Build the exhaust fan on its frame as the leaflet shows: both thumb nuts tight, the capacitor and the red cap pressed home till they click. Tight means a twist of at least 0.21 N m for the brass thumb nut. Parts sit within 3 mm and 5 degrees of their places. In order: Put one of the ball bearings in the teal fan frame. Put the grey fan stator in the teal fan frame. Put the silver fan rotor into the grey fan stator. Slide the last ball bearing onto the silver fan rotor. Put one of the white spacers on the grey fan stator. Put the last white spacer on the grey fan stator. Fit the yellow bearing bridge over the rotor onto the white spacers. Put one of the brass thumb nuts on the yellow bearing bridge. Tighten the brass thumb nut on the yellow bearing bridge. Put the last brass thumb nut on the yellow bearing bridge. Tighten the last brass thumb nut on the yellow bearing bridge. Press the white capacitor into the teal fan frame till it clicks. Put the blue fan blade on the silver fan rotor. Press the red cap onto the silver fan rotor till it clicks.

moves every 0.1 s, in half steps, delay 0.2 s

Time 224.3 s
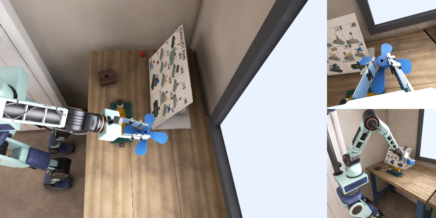C562 R498719340578560516520500402035e380617314

R431490572502474500500
R443496559502476500500
R455500546500480500500
R468502533502488500500
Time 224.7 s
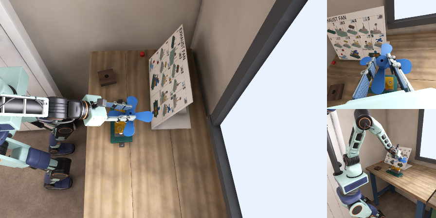C562 R480714358573560532540500408035e366617309

R480502521502492500500
R492500510
hold
hold
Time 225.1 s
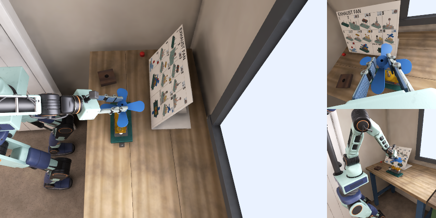C562 R474715365571559539548500412035e363619307

hold
hold
R497502496
R494504493
R494506491
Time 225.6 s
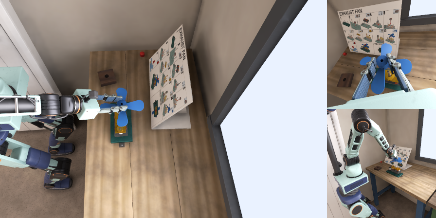C562 R474715365570560539548500412035e363619306

R494506493
R494506493
R494506493
R494506493
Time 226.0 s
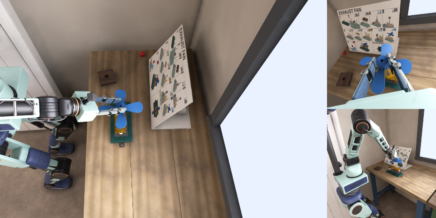C562 R473716363570559539548500412035e362621305

R494506493
R494504491
R494504491
R496506493498500500500
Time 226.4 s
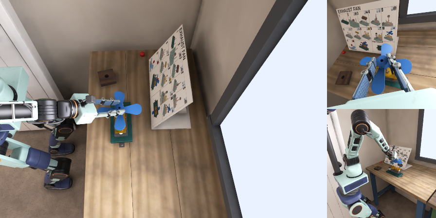C562 R472717362570560539548500412035e361621304

R497508495
R498508498
R498506498
R500506500
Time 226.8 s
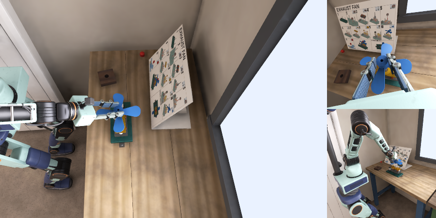C562 R471719360570560538548500412035e360622303

R500508500
R500508500
R500508500
R500510500
